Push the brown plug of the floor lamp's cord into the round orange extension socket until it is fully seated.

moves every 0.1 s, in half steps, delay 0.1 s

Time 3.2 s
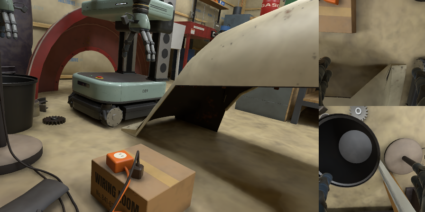C514 R337501486500600500574500433126t500425646i512574647m488574647e346434509 L481507456500600500426500567126t500575645i512426647m488426647e477437479

R500498500 L500498500
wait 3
Re500500500 L500496502e500500502
Re500502502 Le500502502
hold
Re500502502 Le500504502
R500496500e500502502 Le500502500
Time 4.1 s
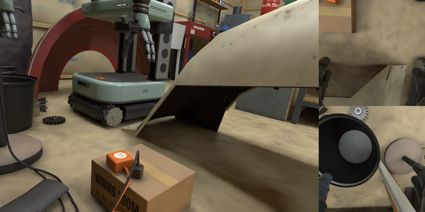C514 R337501486500600500574500433126t500425646i512574647m488574647e346434509 L481507456500600500426500567126t500575645i512426647m488426647e477438479

Re500504502 Le500504500
Re500504502 Le500504500
Re500504502 Le500506502
Re500504502 Le498508502
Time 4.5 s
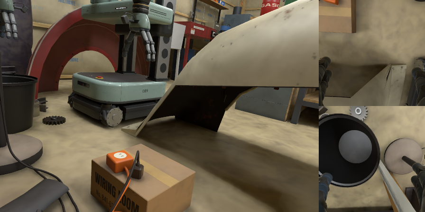C514 R337501486500600500574500433126t500425646i512574647m488574647e346435509 L481507456500600500426500567126t500575645i512426647m488426647e477438479

Re500504502 L500496500e498508502
R500498502e500506502 Le500508502
Re500506502 Le500508502
Re500506502 Le500508502
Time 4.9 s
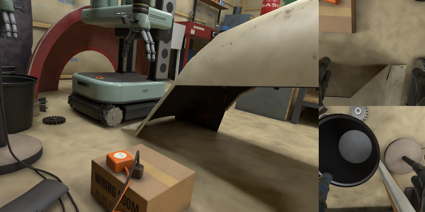C514 R337501486500600500574500433126t500425646i512574647m488574647e346436509 L481507456500600500426500567126t500575645i512426647m488426647e477439480

Re500506500 Le500508502
Re500504500 Le500508500
R500498500e500506500 Le500508500
Re500506500 Le500508500
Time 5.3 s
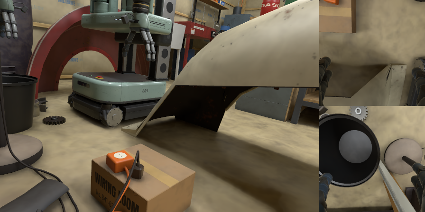C514 R337501486500600500574500433126t500425646i512574647m488574647e347437509 L481507456500600500426500567126t500575645i512426647m488426647e477441480

Re500506500 Le500508500
Re500508500 Le500508500
Re500508500 L498498500e500510500
Re500508500 Le500510500
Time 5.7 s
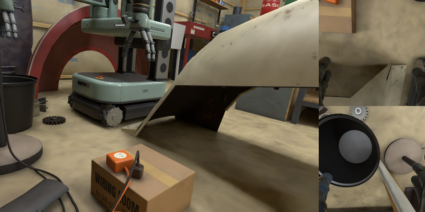C514 R337501486500600500574500433126t500425646i512574647m488574647e347438509 L481507456500600500426500567126t500575645i512426647m488426647e477442480

Re500508500 Le500510500
Re500506500 Le500510500
Re500508500 Le500510500
Re498508500 Le500510500
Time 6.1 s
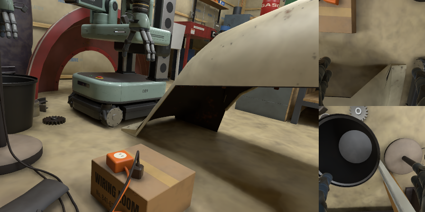C514 R337501486500600500574500433126t500425646i512574647m488574647e347439509 L481507456500600500426500567126t500575645i512426647m488426647e477444480

Re498508500 Le500510500
Re498506500 Le500510500
Re498508500 Le500510500
Re498508500 Le500510500
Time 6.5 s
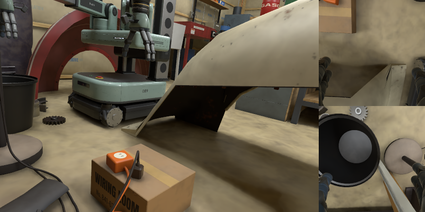C514 R337501486500600500574500433126t500425646i512574647m488574647e347441509 L481507456500600500426500567126t500575645i512426647m488426647e477446480

Re500508500 Le500510500
Re498508500 Le500510500
Re498508500 Le500510498
Re498508500 Le500510498
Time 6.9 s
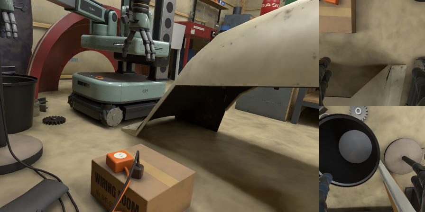C514 R337501486500600500574500433126t500425646i512574647m488574647e347442509 L481507456500600500426500567126t500575645i512426647m488426647e477447480

Re498508498 Le500510498
Re498508500 Le500510498
Re498508498 Le500510498
Re498508498 Le500512498
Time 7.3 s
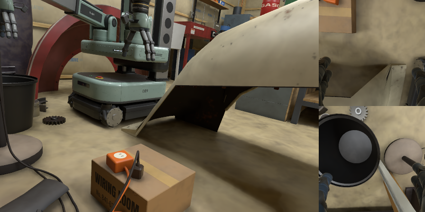C514 R337501486500600500574500433126t500425646i512574647m488574647e347443509 L481507456500600500426500567126t500575645i512426647m488426647e477449480

Re498508498 Le500510498
Re498508498 Le500510498
Re498508498 Le500508498
Re498506498 Le500508498
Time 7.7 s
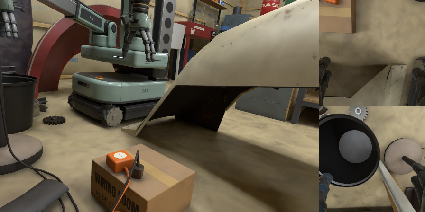C514 R337501486500600500574500433126t500425646i512574647m488574647e346444509 L481507456500600500426500567126t500575645i512426647m488426647e477451480

R500500500e498506500 L500500500e500508498
hold
Re498506500 Le500506500
hold
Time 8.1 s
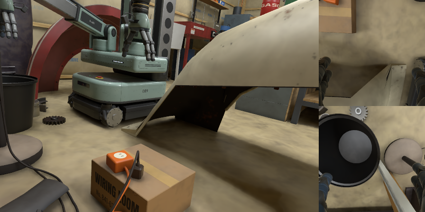C514 R337501486500600500574500433126t500425646i512574647m488574647e346445509 L481507456500600500426500567126t500575645i512426647m488426647e477452480

Re500504500 Le500504500
hold
hold
Re500502500 Le500502500
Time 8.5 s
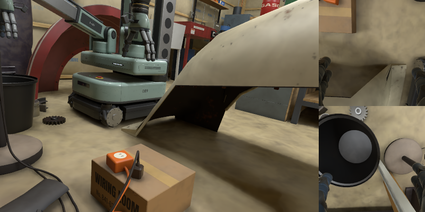C514 R337501486500600500574500433126t500425646i512574647m488574647e346446509 L481507456500600500426500567126t500575645i512426647m488426647e477452479

hold
hold
hold
hold
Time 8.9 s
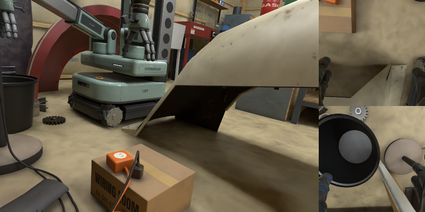C514 R337501486500600500574500433126t500425646i512574647m488574647e346446508 L481507456500600500426500567126t500575645i512426647m488426647e477453479

L505514485493496503500t500497500i500504500m500504500
L511532466487490505500t500488500i500512500m500512500
L521556439477482512500t500488500i500512500m500512500
L527572418470476514500t500490500i500511500m500511500
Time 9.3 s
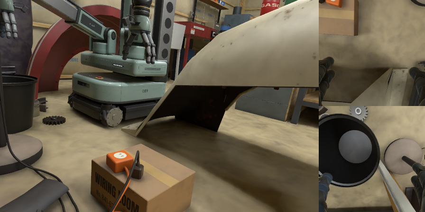C514 R337501486500600500574500433126t500425646i512574647m488574647e346446508 L482512450497600494422502563112t500566646i512436647m488436647e480457478

L532582406466470517500t500493500i500511500m500511500
L531586402463466521500t500494500i500511500m500511500
L531588400463464521500t500494500i500511500m500511500
L531588400463462523500t500494500i500511500m500511500
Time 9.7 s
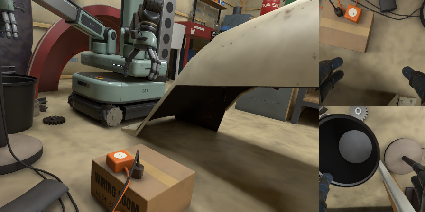C514 R337501486500600500574500433126t500425646i512574647m488574647e346446508 L487526434489596473412503547092t500557646i512448647m488448647e488470474

L533588401463458523500t500493500i500511500m500511500
L533588401465456523500t500492500i500511500m500511500
L531590400465454523500t500491500i500512500m500512500
L531588400466454524500t500491500i500512500m500512500
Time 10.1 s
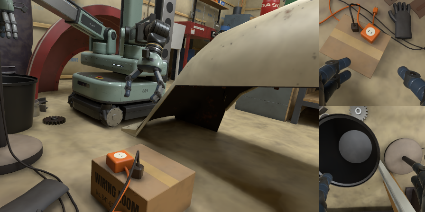C514 R337501486500600500574500433126t500425646i512574647m488574647e346446508 L492540418486588454404499527074t500550646i512459647m488459647e493483471

L527582410469456522500t500491500i500505500m500505500
L524570421472460519500t500492500i500505500m500505500
L519554439478468516500t500489500
L514540454483476511500t500497499i500504499m500504499
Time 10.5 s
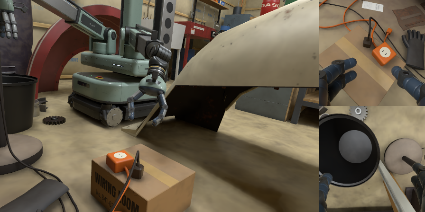C514 R337501486500600500574500433126t500425646i512574647m488574647e346446508 L497553403489577437401489503055t500540646i512468647m488468647e496500465

L506522473491484506500t500483496i500515496m500515496
Lt500496499i500503499m500503499
L501500496t500482495i500512497m500512497
Lt500503502i500493502m500493502
